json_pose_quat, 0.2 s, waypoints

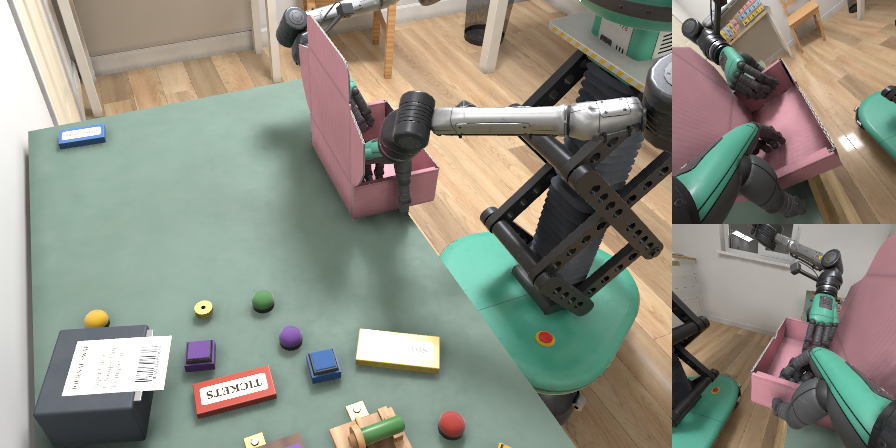R 479 -110 839, -46 18 -87, 7 98 17, 18, tips 15 29 123, 21 60 125, 4 63 124, -12 68 121, -27 67 109. L 516 88 822, -5 8 -100, -8 99 8, 84, tips 15 3 124, 21 -96 125, 4 -97 126, -13 -97 122, -27 -97 106. Base. Camera 886 799 1482, -26 -69 -68, -93 36 0
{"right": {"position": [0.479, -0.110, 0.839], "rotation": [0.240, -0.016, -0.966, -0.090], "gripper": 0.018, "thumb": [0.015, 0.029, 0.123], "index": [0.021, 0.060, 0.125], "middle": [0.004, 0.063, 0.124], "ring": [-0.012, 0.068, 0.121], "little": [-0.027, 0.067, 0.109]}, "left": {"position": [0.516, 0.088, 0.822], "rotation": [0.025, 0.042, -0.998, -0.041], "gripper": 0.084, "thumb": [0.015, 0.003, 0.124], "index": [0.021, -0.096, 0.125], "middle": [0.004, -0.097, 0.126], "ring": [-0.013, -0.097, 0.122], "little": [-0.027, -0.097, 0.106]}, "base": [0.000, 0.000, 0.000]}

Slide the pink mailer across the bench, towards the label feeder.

{"right": {"position": [0.480, -0.110, 0.838], "rotation": [0.241, -0.016, -0.966, -0.093], "gripper": 0.002, "thumb": [0.017, 0.049, 0.117], "index": [0.021, 0.050, 0.120], "middle": [0.004, 0.060, 0.123], "ring": [-0.012, 0.065, 0.120], "little": [-0.027, 0.066, 0.109]}, "left": {"position": [0.513, 0.092, 0.808], "rotation": [0.038, 0.041, -0.996, -0.063], "gripper": 0.086, "thumb": [0.015, 0.002, 0.124], "middle": [0.004, -0.101, 0.128]}}
